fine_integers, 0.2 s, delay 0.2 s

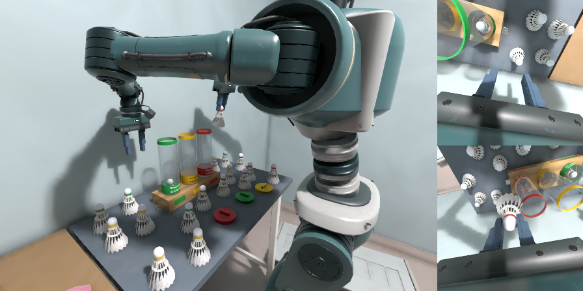R 475 -159 366, 23 1 -97, -4 100 0, 24. L 577 212 243, 0 1 -100, -1 100 1, 44. Base. Camera -77 565 461, 59 -76 -29, -79 -61 0
47492,-15878,36565,-531,29089,30,2397,57712,21238,24265,-189,31385,161,4423,0,0,0

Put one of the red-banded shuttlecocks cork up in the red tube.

49927,-10290,38052,-541,28447,64,2014,59327,24025,15928,-190,31335,193,4423,-3,3,0
